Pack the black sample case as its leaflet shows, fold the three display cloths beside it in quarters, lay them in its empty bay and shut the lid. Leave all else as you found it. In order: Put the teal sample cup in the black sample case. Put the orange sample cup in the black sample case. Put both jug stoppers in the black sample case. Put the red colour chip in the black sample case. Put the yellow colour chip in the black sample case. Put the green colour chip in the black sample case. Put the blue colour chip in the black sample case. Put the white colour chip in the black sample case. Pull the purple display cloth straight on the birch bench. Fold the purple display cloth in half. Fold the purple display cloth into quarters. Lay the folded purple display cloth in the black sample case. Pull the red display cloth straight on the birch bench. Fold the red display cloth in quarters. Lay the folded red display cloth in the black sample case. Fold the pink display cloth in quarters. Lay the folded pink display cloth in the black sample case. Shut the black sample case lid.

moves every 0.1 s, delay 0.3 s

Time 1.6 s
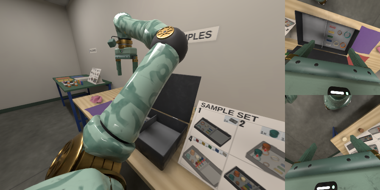C521 R563522208500600500465500594110e572499144 L482523374500600500425500567110e518495318 E569521

hold
E490503
E465511
E432522
E400532
E380538
E378539
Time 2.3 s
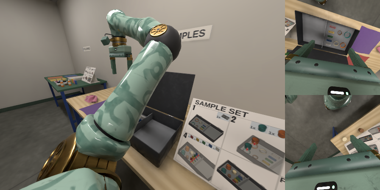C523 R565521215500600500454500589110e581498153 L465522371500600500418500557110e507494319 E562523

E393534
E424525
hold
hold
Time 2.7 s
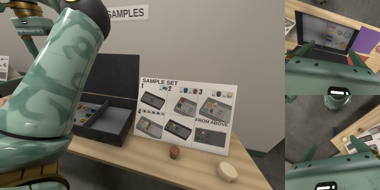C532 R563517248500600500417500555110e607495201 L400518336500600500401500511110e461491311 E533532

hold
hold
hold
hold
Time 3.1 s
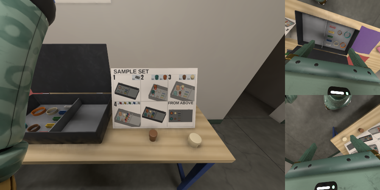C535 R559516257500600500409500543110e610494217 L385517321500600500400500496110e450490305 E525535

hold
R500499499 L500499499
R500496499 L500496499
R499493499e498492496 L499493499e498496500
R499489498e498487495 L499489498e498493501
R499486498e497485494 L499486498e498490499
R500484498e496483494 L499484498e498487497
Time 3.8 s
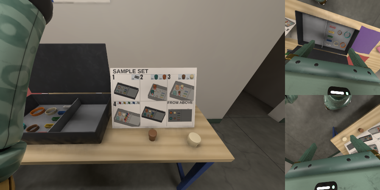C535 R559516258500600500409500542110e609493217 L385516321500600500400500496110e449489305 E525535

R500481499501500500500e496480493 L500481499e497484496
R499477499e495476492 L500477499501500500500e497481495
R499475498e493474492 L499475498e496479494
R500473499e492473492 L499473499e495477492
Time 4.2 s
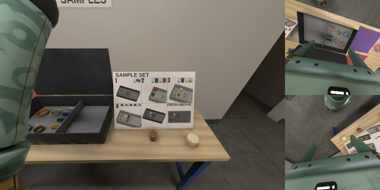C535 R560516261500600501409499542110e609493218 L387517324500600500400500496110e450491307 E525535

R500475500e493474493 L500475500e495478493
R500476500e494475493 L500477500e496479494
R500478499e495477494 L500478500e497480495
R500479499e495478495 L500479499e497481495
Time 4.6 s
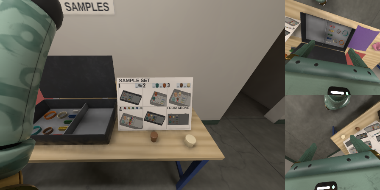C535 R562515265500600501409499542110e608491219 L389516328500600501400500496110e451492309 E525535

R500481499e496479495 L500480499e497482496
R500480500e496478495 L500480500e497482496
R500478500e495477495 L500478500e497480495
R500479499500500499500e495478496 L500479499e497480495
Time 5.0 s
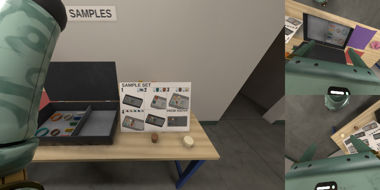C535 R564515269500600501409499542110e608491220 L390516332500600501400500496110e451493311 E525535

R500481499e496479496 L500480499e497482496
R500481500e497480496 L500481500e497482496
R500480500e497480496 L500480500e497481496
R500480500e497479496 L500480500e497481496
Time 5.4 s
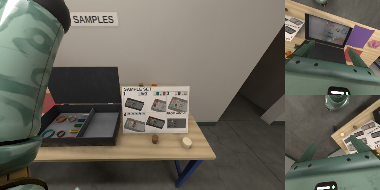C535 R566515272500600501409500542110e608490222 L392516336500600501400500496110e452494312 E525535

R500478499e496478496 L500478499e497480496
R500478499e496478496 L500479499e497480496
R500480500e497479496 L500480500e497481496
R500481500e497479497 L500480500e497481497
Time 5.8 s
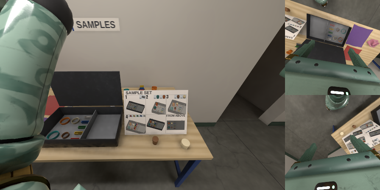C535 R567515275500600501409500542110e607490223 L394516339500600501400500496110e452494313 E525535

R500480500e497479497 L500480500e497481497
R500479500e497479497 L500480500e497481497
R500480500e497479497 L500480500e497481497
R500481500e498480497 L500480499e498481497
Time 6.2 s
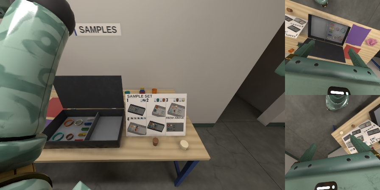C535 R569516278500600501409500542110e607490224 L395516341500600501400500496110e453495314 E525535

R500481500e498480498 L500481499e498481498
R501481500e498480498 L500481500e498482498
R500481499e498480497 L500481500e498482498
R500479499e497479497 L500479500e497481497
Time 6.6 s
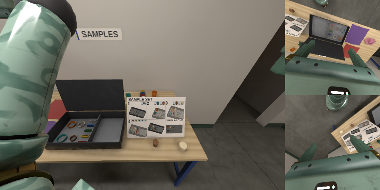C535 R570516280500600501409500542110e607490225 L396517343500600501400500496110e453496315 E525535

R500479500e497479498 L500479500e497481498
R500480500e498479498 L500480500e498480498
R500480500e498479499 L500480500e498480498
R500480500e498479499 L500480500e498480498
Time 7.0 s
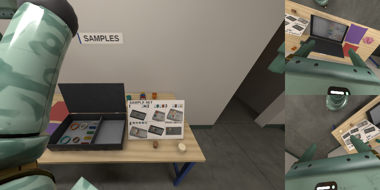C535 R571516282500600501409500542110e606489226 L397516346500600501400500496110e453496316 E525535

R500481500e498480499 L500480499e498481499
R500481500e499480499 L500481499e499482499
R500480500e499480499 L500480500e499481499
R500479499e498478498 L500479500e498480498
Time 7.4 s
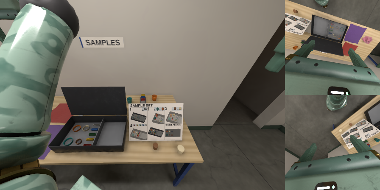C535 R571516284500600501409500542110e606489227 L397517347500600501400500496110e453496317 E525535

R500479499e498479498 L500479500e498480498
R500480500e498480499 L500481500e499481499
R500481500e499480499 L500481500e499482500
R500482500e500480499 L500482500e500482500
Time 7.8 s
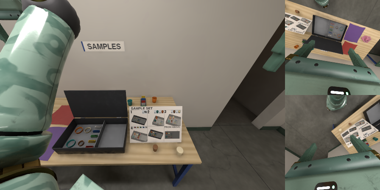C535 R572516285500600501409500542110e606489227 L398517348500600501400500496110e453497317 E525535

R500484500e501481499 L500483500e501483501
R500487499e502484500 L500486499e501486502
R501490499e501488500 L500490499499500500500e501490502
R501493500e500492500 L501493500e500494501
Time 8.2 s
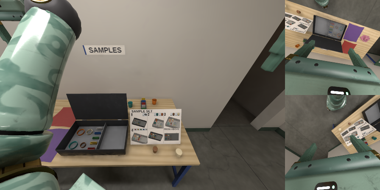C535 R572517286500600501409500542110e606489228 L398518350500600501400500496110e454498318 E525535

R500496500 Le499497500
hold
hold
hold
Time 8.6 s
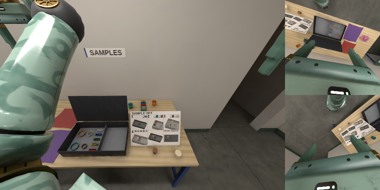C535 R573519286500600501409500542110e607490228 L399519350500600500400500496110e454499319 E525535

hold
B500500501
B501500505
B503500511
B506499519
B508499527
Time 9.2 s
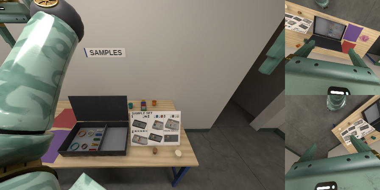C535 R573518286500600501409500542110e607489229 L399519350500600500400500496110e453499319 E525535

R500500501499500501500 B510499534
B512499540
R500499500500500500500 B514499547
R500499500 B516499553
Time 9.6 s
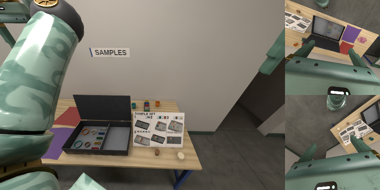C535 R573518286500600501409500542110e607489230 L399519350500600500400500496110e453499319 E525535

B517499559
B518499564
B520499569
B522499573
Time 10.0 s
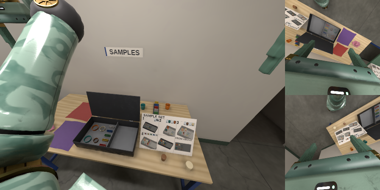C535 R573518286500600500409499542110e607489232 L399519350500600500400500496110e452499319 E525535

B523499576
B523499579
B524499582
B525499584
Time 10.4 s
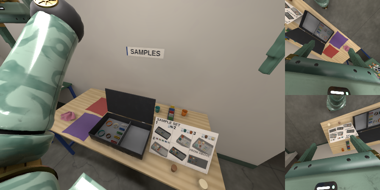C535 R573518286500600500409500542110e607489233 L399519350500600500400500496110e452499319 E525535

B525500584
B524500584
B524499584
B524499583
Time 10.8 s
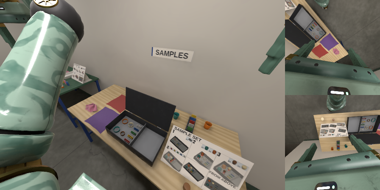C535 R573518286500600500409500542110e607489233 L399519350500600500400500496110e451499319 E525535

B524499581
B523499579
B522499576
B521499572
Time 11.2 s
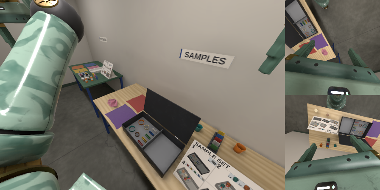C535 R573518286500600500409500542110e607489233 L399519350500600500400500496110e452499319 E525535

B520499568
B519499563
B517499557
B515499552
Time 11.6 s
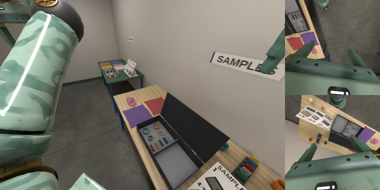C535 R573518286500600500409500542110e607489232 L399519350500600500400500496110e452499318 E525535

B513499546
B512499539
B510499532
B507499525
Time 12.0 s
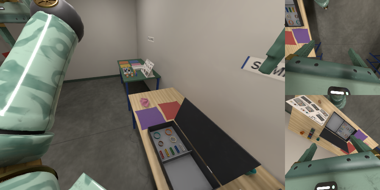C535 R573518286500600500409500542110e607489230 L399519350500600500400500496110e453499318 E525535

L500499499 B505500517
B503500510
hold
hold
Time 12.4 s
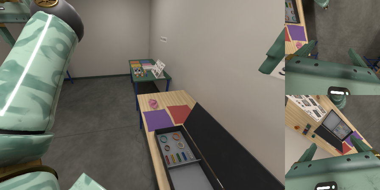C535 R573518286500600500409500542110e606489229 L399519350500600500400500496110e453499319 E525535

hold
hold
hold
hold
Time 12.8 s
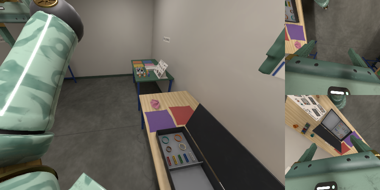C535 R573518286500600500409500542110e607489228 L399519350500600500400500496110e454499319 E525535

hold
hold
R500500499 L500500499
R500504500e500504500 L500504500e500504500
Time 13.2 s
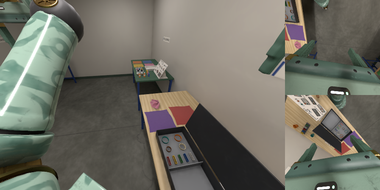C535 R573518286500600500409500542110e607489228 L399519350500600500400500496110e454499319 E525535

R500509500e500509500 L500509500e500510501
R500515500e500515500 L500515500e500516501
R500519500e501519500 L500519500e501520501
R500524500e502522501 L500524500e502523503
R500525500e503523501 L500525500e503524504
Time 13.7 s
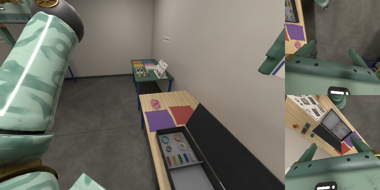C535 R573518286500600500409500542110e607490228 L399519350500600500400500496110e454500319 E525535

R500524500e503523501 L500523499e502524504
R500521499e502521501 L500521500e501522502
R500520499e501521501 L500521500e501521502
R500521499e501521501 L500521499e501521502
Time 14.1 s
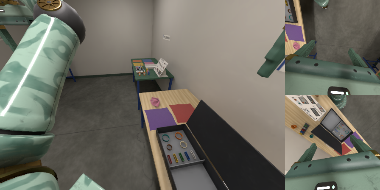C535 R572520286500600500409500542110e607491228 L398521349500600500400500496110e454501320 E525535

R500522500e502522502 L500521499e501521502
R500520500e501521502 L500519500e501520502
R500520500e501520502 L500520500e501520502
R500520499e502521502 L500521499e502521503
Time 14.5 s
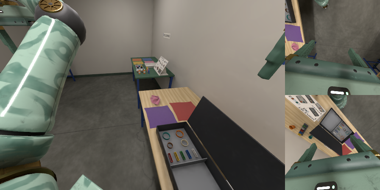C535 R572520284500600500409500542110e608491227 L398521348500600500400500496110e454502320 E525535

R500521499e503521502 L500521499e502521503
R500519500e502520502 L500518500e501519502
R500518500e501520502 L500518500e501518502
R500519499e502521502 L500520500e502520503
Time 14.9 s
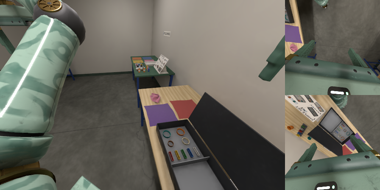C535 R571520283500600500409500542110e608492226 L397521346500600500400500496110e454501319 E525535

R500520499e502521502 L500520500e502521503
R500521500e502521502 L500520499e502521504
R499520499e502521503 L500520498e502520503
R499517499e502520502 L500518499e501518502
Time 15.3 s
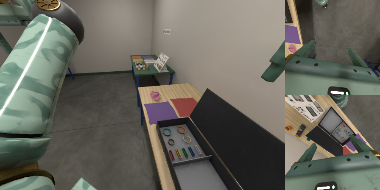C535 R570520281500600500409500542110e608492225 L396521345500600500400500496110e454501319 E525535

R500513499e500518502 L499513499e499514500
R500508499e500511501 L499508498e499509500
R499503498
hold
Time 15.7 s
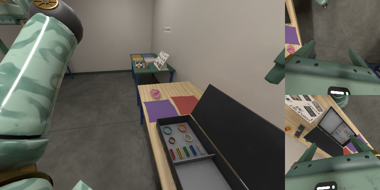C535 R569519279500600500409500542110e608491224 L395520342500600500400500496110e453500317 E525535

hold
hold
hold
E490503
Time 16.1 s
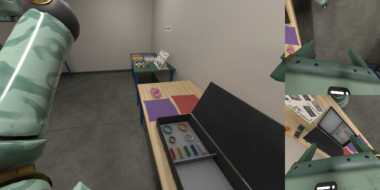C535 R569518278500600501409500542110e607490223 L395519341500600500400500496110e453498317 E525535

E465512
E431524
E402534
E388539
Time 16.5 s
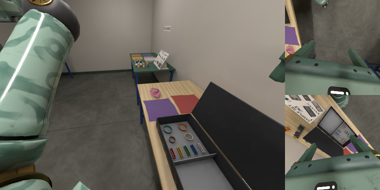C536 R568518279500600500409500541110e607490225 L392519339500600500400500494110e451498316 E524535

E394537
E418529
hold
hold
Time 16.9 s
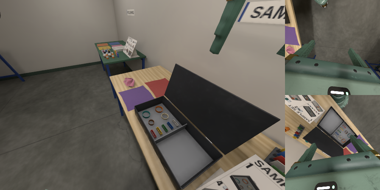C544 R542515302500600500400500502110e600487268 L358516289500600500410500455110e421495290 E501543

hold
hold
hold
hold
